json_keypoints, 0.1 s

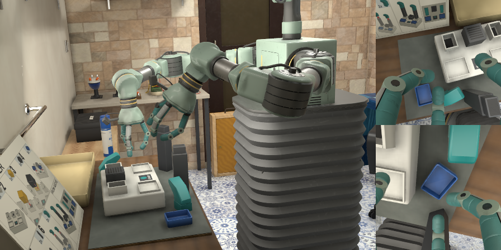R 579 -103 896, -5 6 -100, -28 -96 -4, 67, tips 0 -78 146, 18 11 147, -22 13 146. L 521 238 1038, 58 -12 -81, 23 -93 30, 48, tips 0 62 147, 13 -7 147, -16 -10 147. Base. Camera 616 1320 1334, -16 -96 -25, -98 18 -5
{"right": {"points": [585.5, -110.1, 1015.7, 591.3, -61.9, 897.7, 566.8, -145.1, 894.4], "thumb": [0.0, -77.9, 146.4], "index": [18.1, 10.6, 146.7], "middle": [-21.9, 12.7, 146.5]}, "left": {"points": [451.3, 252.4, 1134.8, 528.5, 206.6, 1048.2, 513.1, 269.7, 1027.8], "thumb": [0.0, 62.2, 146.8], "index": [12.8, -7.4, 146.7], "middle": [-16.5, -9.9, 146.8]}, "base": [0.0, 0.0, 0.000]}

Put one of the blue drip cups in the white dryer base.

{"right": {"points": [586.3, -134.2, 981.3, 582.8, -86.3, 863.1, 553.8, -167.9, 862.6], "index": [18.5, 10.6, 146.2], "middle": [-22.1, 12.5, 147.2]}, "left": {"points": [451.4, 252.4, 1134.8, 528.6, 206.4, 1048.2, 513.1, 269.8, 1027.8], "thumb": [0.0, 62.7, 147.0], "index": [13.1, -7.1, 146.9], "middle": [-16.3, -9.9, 146.9]}}
